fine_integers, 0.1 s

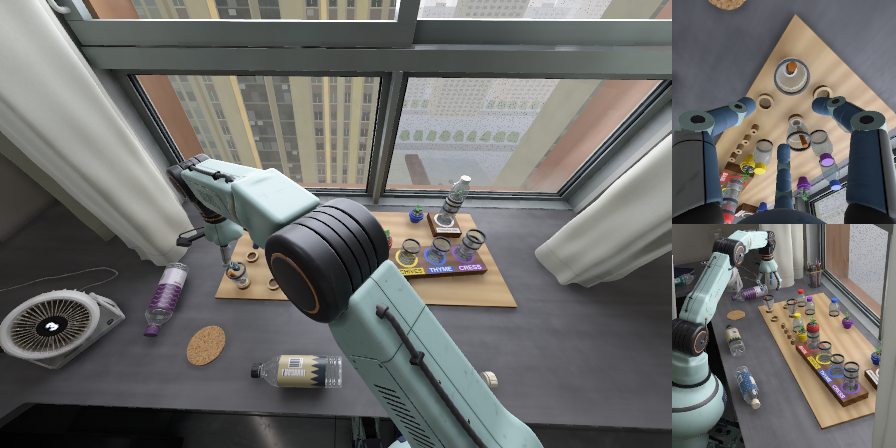R 406 486 176, 0 -1 -100, 99 10 0, 72, tips 0 -44 147, 38 22 146, -38 22 146. Base. Camera 55 212 691, 67 1 -74, 2 -100 0
40558,48615,17560,21024,23271,-155,7207,0,-4416,14656,3803,2168,14623,-3845,2177,14615,0,0,0

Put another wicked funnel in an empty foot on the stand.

40209,51217,14060,21038,23296,-38,7262,0,-4456,14659,3829,2188,14628,-3849,2190,14608,3,16,0
